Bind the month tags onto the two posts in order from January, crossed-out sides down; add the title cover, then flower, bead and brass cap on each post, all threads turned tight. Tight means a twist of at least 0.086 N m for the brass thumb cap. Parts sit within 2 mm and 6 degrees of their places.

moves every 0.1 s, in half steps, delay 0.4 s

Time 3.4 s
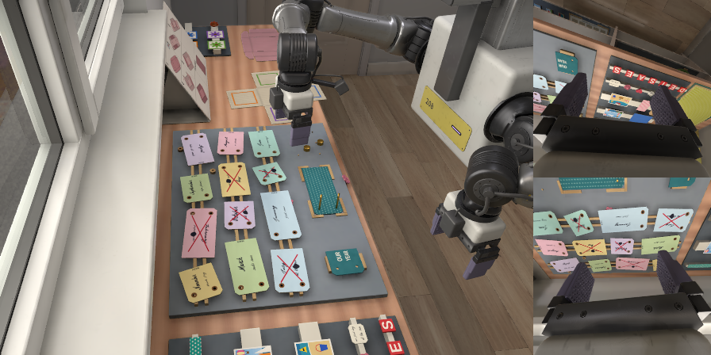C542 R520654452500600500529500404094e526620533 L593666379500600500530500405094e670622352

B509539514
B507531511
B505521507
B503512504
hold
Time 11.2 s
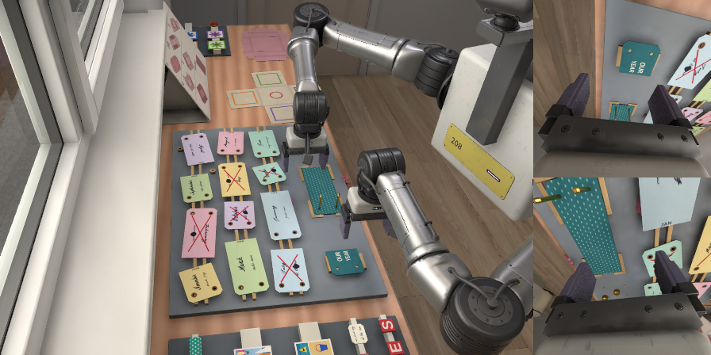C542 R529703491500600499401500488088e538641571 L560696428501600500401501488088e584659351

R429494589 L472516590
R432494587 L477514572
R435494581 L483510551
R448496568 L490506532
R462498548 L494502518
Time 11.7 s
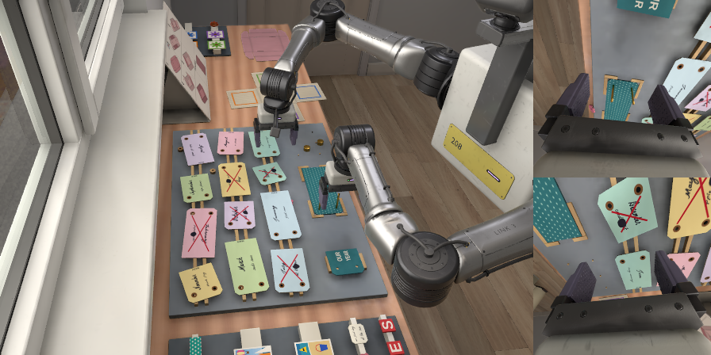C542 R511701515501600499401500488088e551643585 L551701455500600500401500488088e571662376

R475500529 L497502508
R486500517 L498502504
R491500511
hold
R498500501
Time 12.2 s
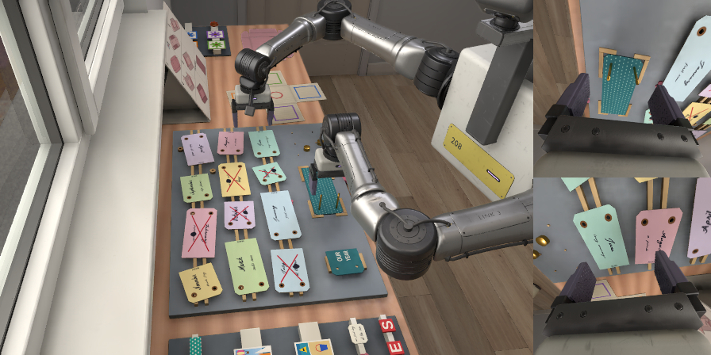C542 R495700535500600499401500488088e555644590 L547703468500600500401500488088e567663389

hold
hold
L496500498
L476498484500498500500
L452498465
L433500449500496500500
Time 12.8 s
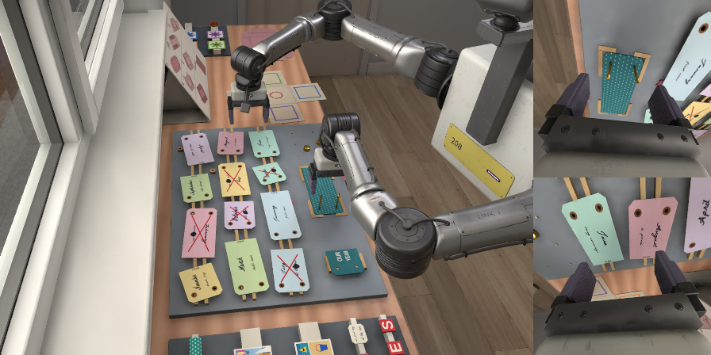C542 R494700537500600500401500488088e556644590 L547704469500600500401500488088e567663390

L424500441
L420504440500496500500
L421512441
L432526448
L447536459500498503500e503506492
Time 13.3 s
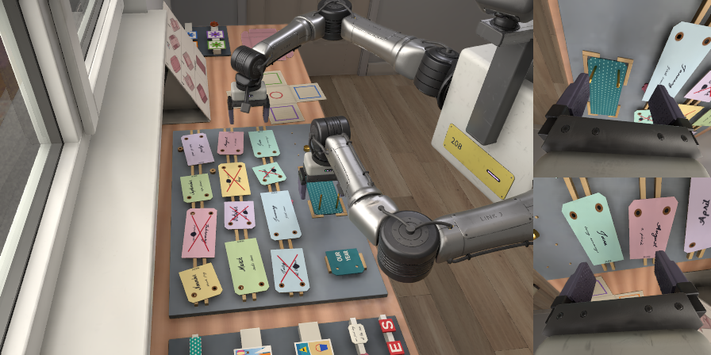C542 R494700537500600500401500488088e556644590 L537704461500600500401500486088e568662385

R500500500 L465536475
L480528486500498500500
L490516495
hold
hold
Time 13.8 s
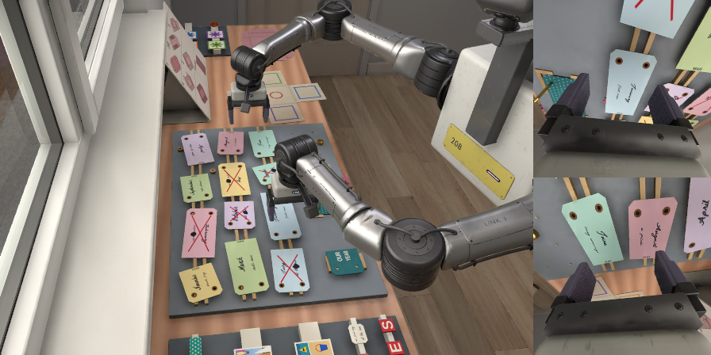C542 R494700537500600500401500488088e556645590 L519709448500600500401500484088e569663382

hold
L503518500
L504534502
L504538502
L503528503
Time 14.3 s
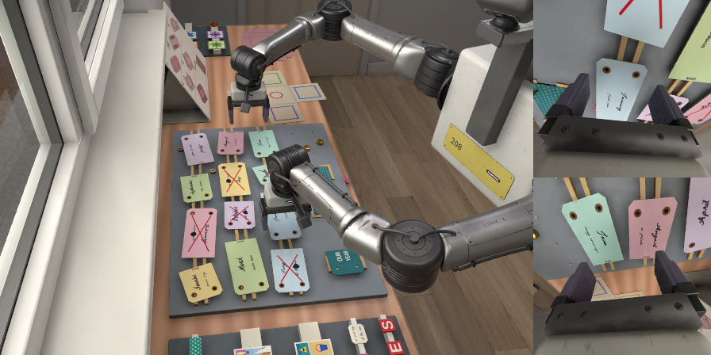C542 R494700537500600500401500488088e556645590 L517712446500600500401500483088e569664383

L501516502
hold
hold
hold
L500500500500498500482
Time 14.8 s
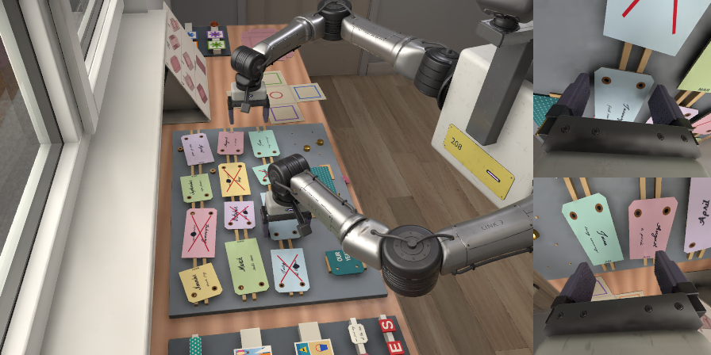C542 R494700537500600500401500488088e556645590 L518719447500600500401500483088e570668383

hold
hold
hold
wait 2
L500484500
L500456500
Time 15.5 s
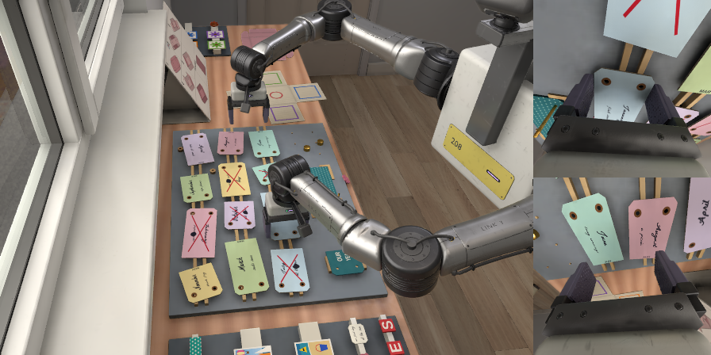C542 R494700537500600500401500488088e556645590 L518720447500600500402500482076e570668383

L509432508
L527426522500502500500
L548440541500504500500e494468502
L565466555
L574488563500504500500
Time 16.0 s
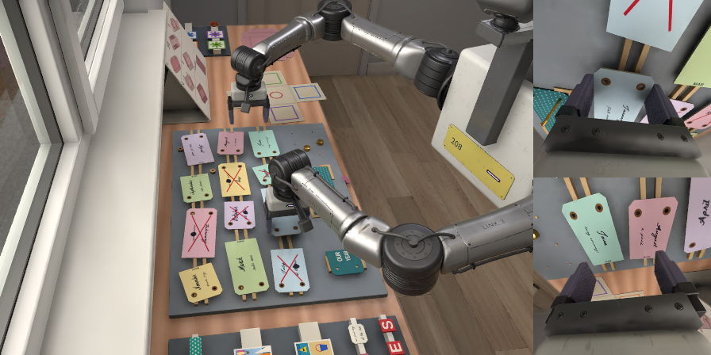C542 R494700537500600500401500488088e556645590 L519712447500600500402500482075e569665383

L579498564
L575502560500504500500
L567506554
L551512541
L532516528
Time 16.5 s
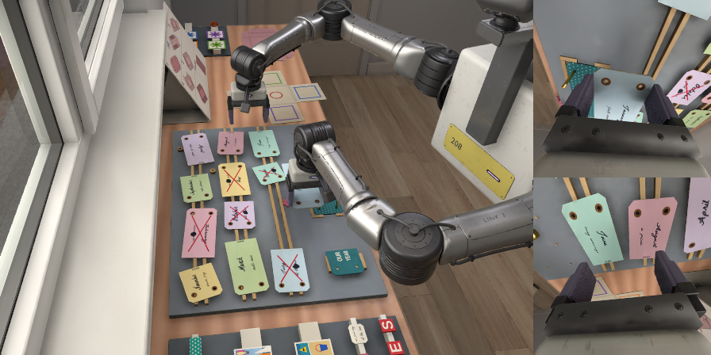C542 R494700537500600500401500488088e556645590 L535703461499600500401499485075e568662386

L514516514
hold
L500502500500502500500
hold
hold
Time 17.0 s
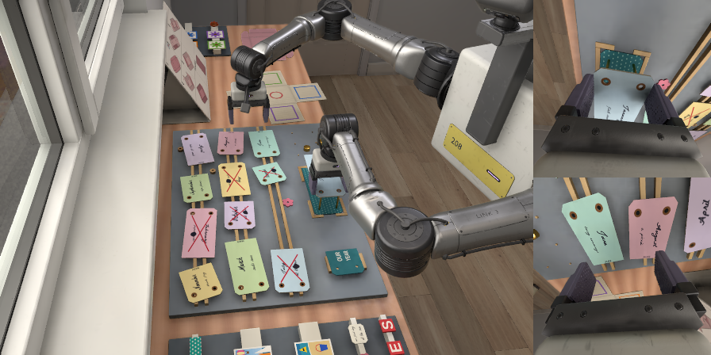C542 R494700537500600500401500488088e556644590 L547706471499600500401499486075e567665391

L500502500
L500504500
L500508500
L500510500
L500510500
L500510500
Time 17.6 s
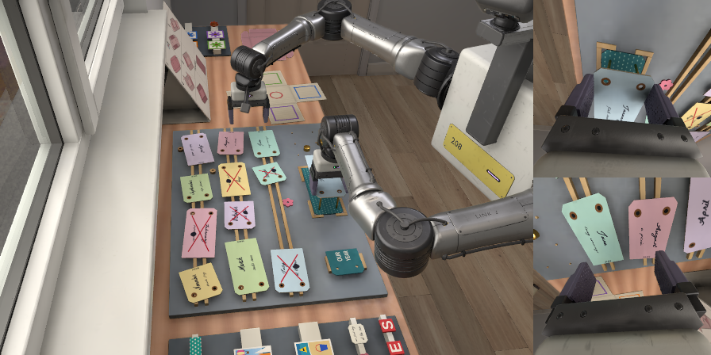C542 R494700537500600500401500488088e556644590 L547707471499600500401499487075e567665392

L500512500
L500512500
L500510500
L500510500
L500512500
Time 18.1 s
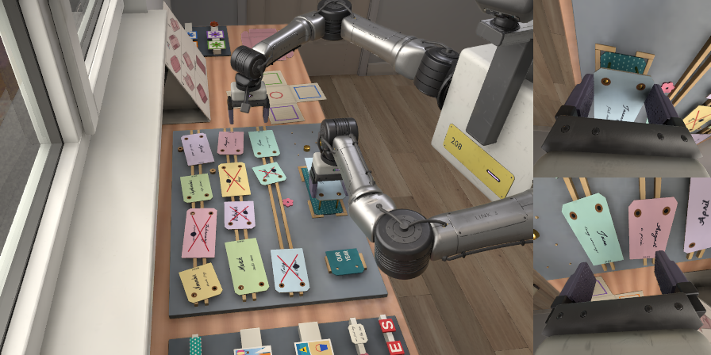C542 R494700537500600500401500488088e556644590 L547709471499600500401499487075e567667392

L500512500
L500512500
L500510500
L500510500
L500512500
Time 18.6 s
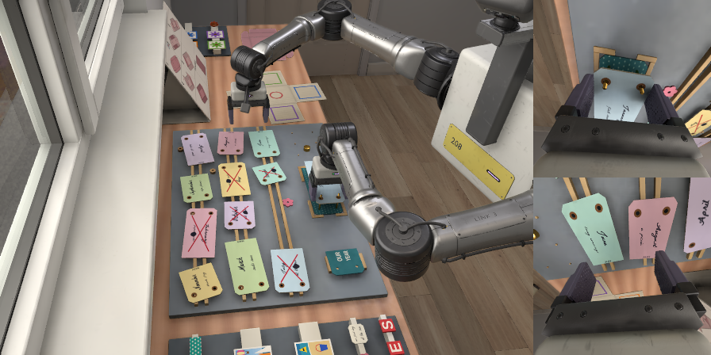C542 R494700537500600500401500488088e556645590 L547712471499600500401499487075e568668392

L500512500
L500510500
L500510500
L500512500e500500500
L500512500
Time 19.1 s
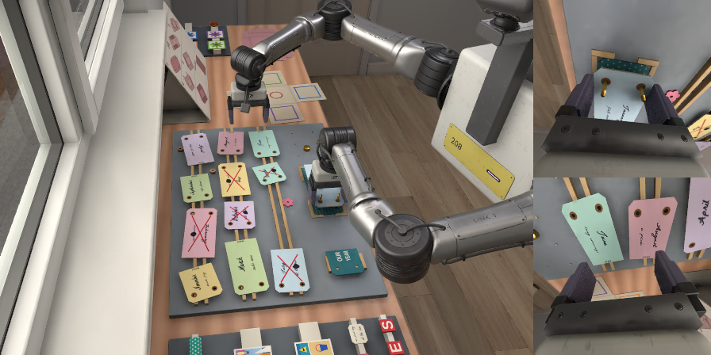C542 R494700537500600500401500488088e556645590 L547715471499600500401499487075e568670392

L500510500
L500510500
L500512500
L500510500
hold
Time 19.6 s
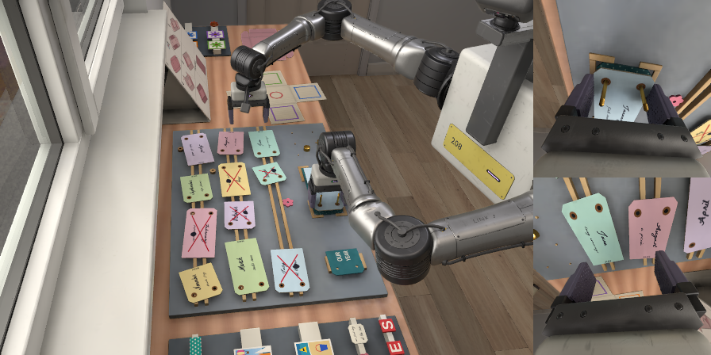C542 R494700537500600500401500488088e556644590 L547718471499600500401499487075e568671392

hold
hold
L500500500500500500513
hold
hold
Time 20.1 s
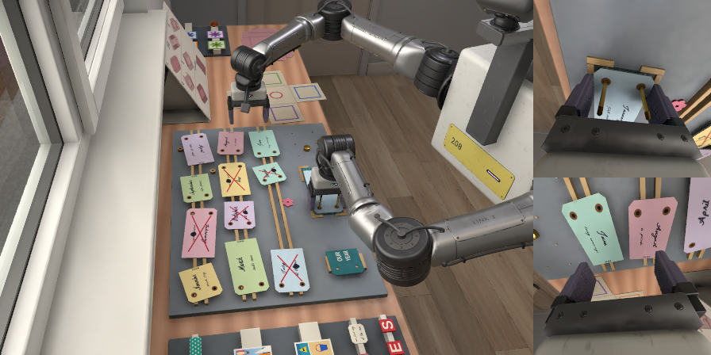C542 R494700537500600500401500488088e556644590 L547720471499600500401499487075e569672392

hold
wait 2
R494500484 L500480500
R485502455500502500500e467490470 L500446500
R476502426e446486452 L494422487
R471502407500504500500e437488438 L484420463
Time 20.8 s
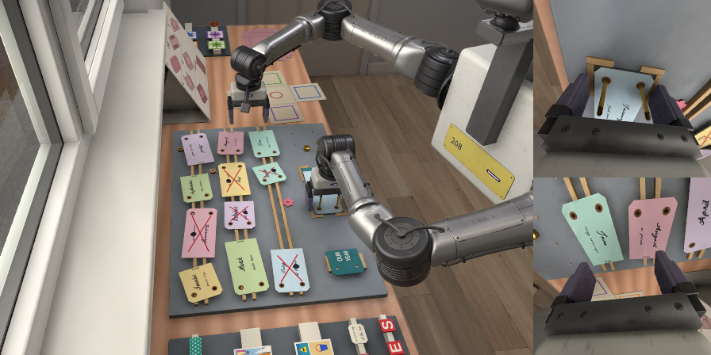C542 R494700537500600500401500488088e556644590 L547720471499600500401499487088e569672392

R470504397e433492428 L477438436
R470506397500502500500e438490424 L472470408
R470504397501502502500e442496423 L467490394
R470504397501504502500e446496418 L463496389
R470506397 L463496389
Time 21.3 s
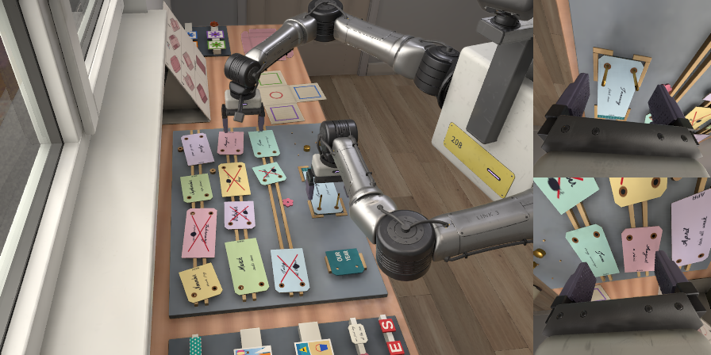C542 R489701521500600500401500490088e543642577 L545705466499600500401499487088e568663386

R468504398500502500500 L463498389
R470502400498502501500 L465494391
R468504398498504501500 L465496391
R468504398 L463496389
R470504397500502500500 L462496391
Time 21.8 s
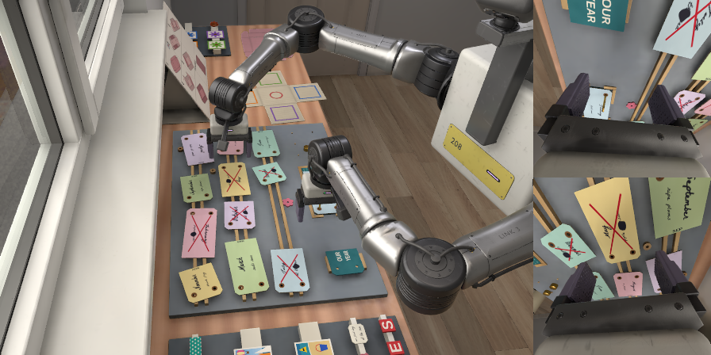C542 R481702494500600501400500492088e529641555 L536702438499600500401499487088e576661364

R470508397500502500500 L462496391e530484456
R468510398500504500500 L463496392
R472520408 L465496391
R477534420 L465496391
R482540442498502501500 L466496395500500500500
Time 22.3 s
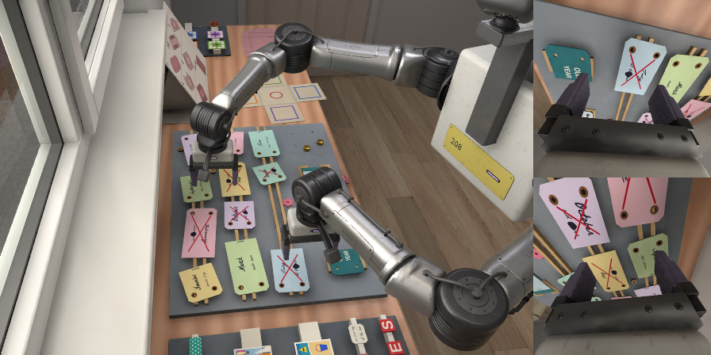C542 R473703467500600500400500495088e521643528 L527701410500600500401500487088e585658350

R487536464 L468496401
R494524484 L472498418
R496512495501500502500 L479498442
R498504501 L488500468
L495500488
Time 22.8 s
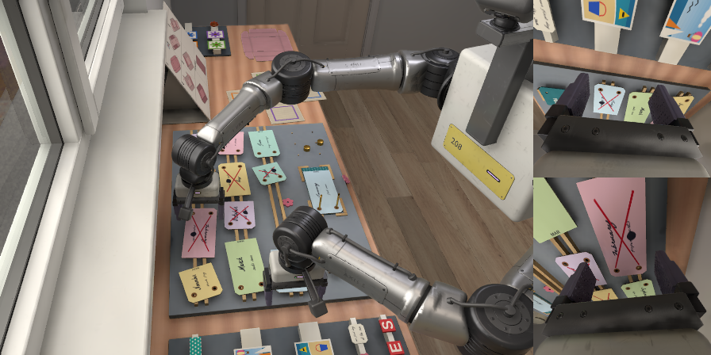C542 R466710446501600500400501497088e521650505 L517700381500600501401500487088e590656343

hold
hold
hold
hold
hold
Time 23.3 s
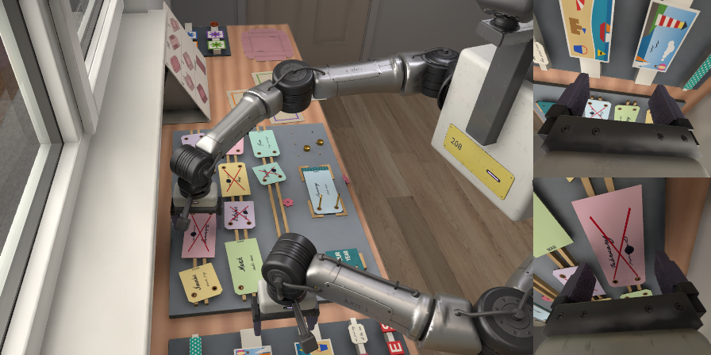C542 R466712445500600500400500497088e521651503 L514700370500600500401500487088e591656342

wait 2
R503518503500498500497
R505534503
R505540503
R503528500
R500516500 L498500501
hold
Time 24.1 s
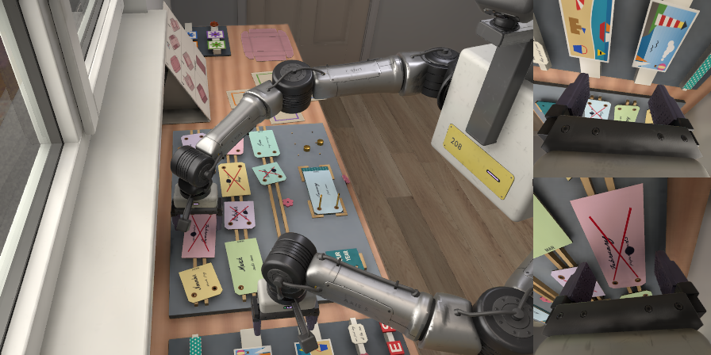C542 R466715445500600500400500496088e521652503 L514700370499600500401500487088e591656342

hold
hold
hold
hold
R500500500500500500485
hold
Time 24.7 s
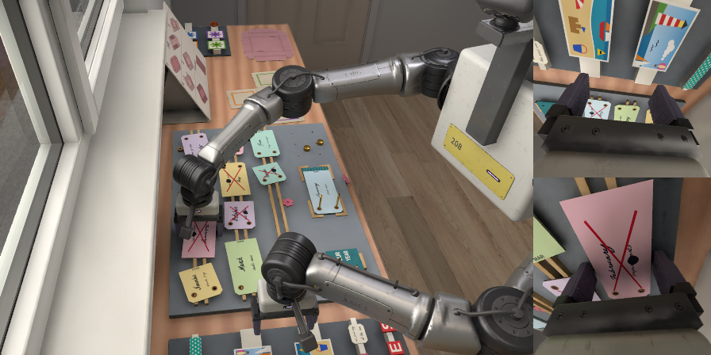C542 R467720445500600500400500496085e521655503 L514700370500600500401500487088e591656342

hold
hold
hold
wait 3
R500482500 L496490517511500501500
R500448500 L489474549528500502500
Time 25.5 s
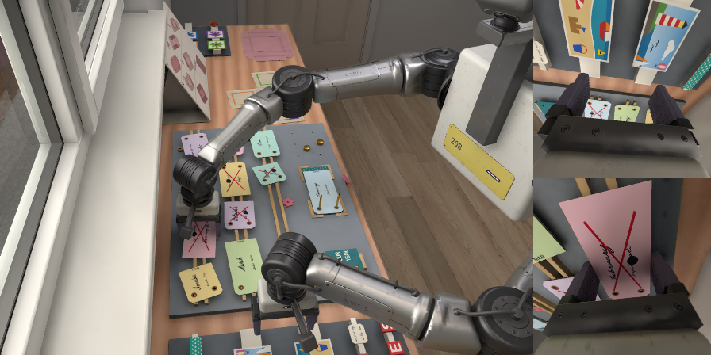C542 R467720445500600500400500496075e521655503 L514700370500600500401500487088e591656342

R504416502492500499500 L479460581546500505500e488504513
R511398507477498498500 L474450599558500506500
R523394515461498497500e497452605 L473442607565500508500
R532396520446498496500 L476440610565498508500
R541398523435498495500 L474440609565498508500
R545396522427498494500 L476438607566500507500
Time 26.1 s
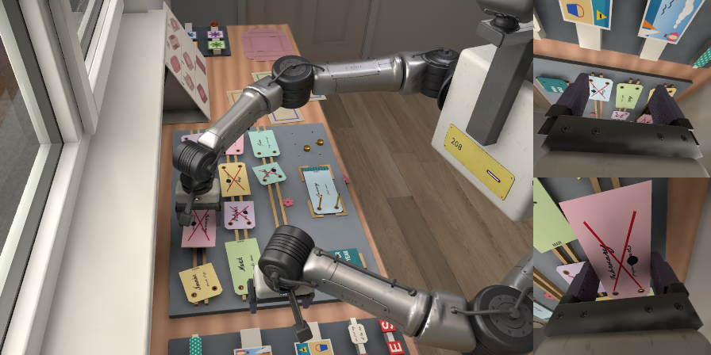C542 R468705446500600493400500496075e520648511 L510692385497596529401500487088e588657345

R546392524425496493500 L475438606566500507500
R545392525425496493500 L473436604566500507500
R543392526425496493500 L475436603565500508500e477544554
R545390528425496493500 L475434603565498508500e478546561
R543392529428496490500 L476436602563498506500e477548572
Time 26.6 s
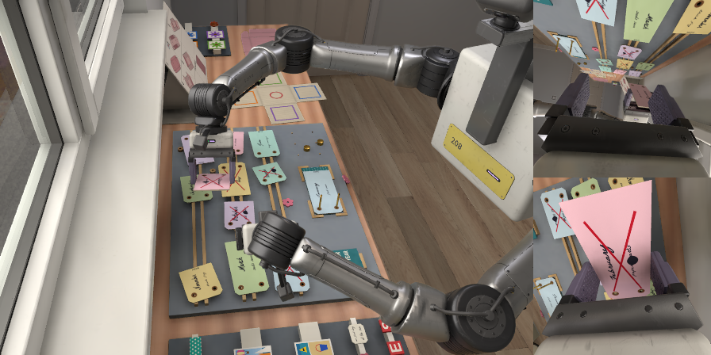C542 R478677451504580441400501494075e524645544 L503676413491563577401501487088e583667354

R539398530434496490500 L475438600562500505500e476546586
R531416527444498493500 L478446598552500506500e476534586
R524440519459498495500 L481458595538500504500e478520582
R513464510475498495500 L487474580521500503500
R505486503487500498500 L491488557510500502500
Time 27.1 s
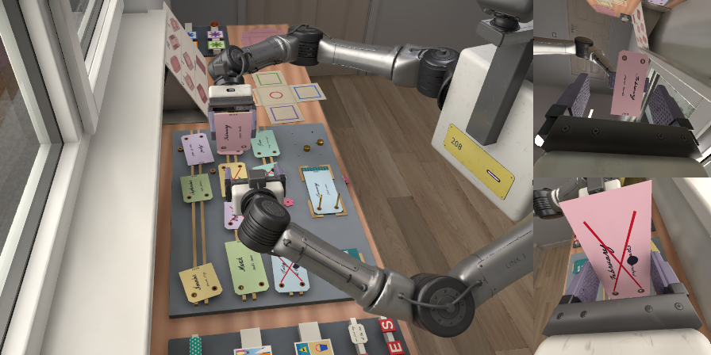C542 R489649458511530405401502489075e534655564 L497659439488510599401503488088e577678372

L494494534
hold
hold
hold
hold
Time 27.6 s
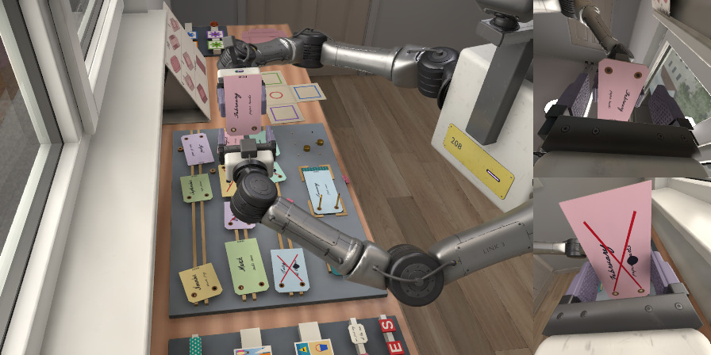C542 R493641461512509401401503489075e537659568 L493653458488490599401503489088e573681387

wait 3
L499500514
L498498525
L498496531
L497496524
hold
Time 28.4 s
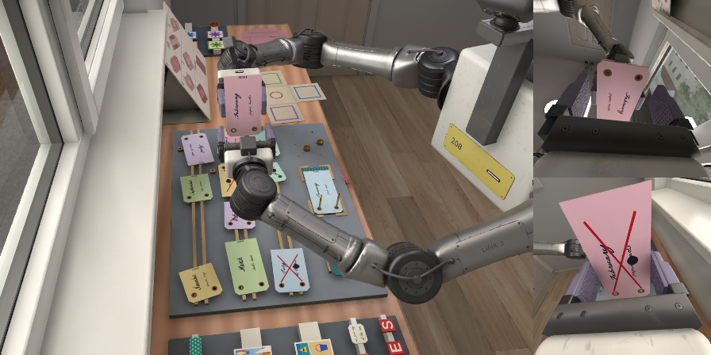C542 R493641461512509401401503488075e537659568 L493653458488491599401502488088e573681388

L500500503
hold
hold
L500500500500500500481
hold
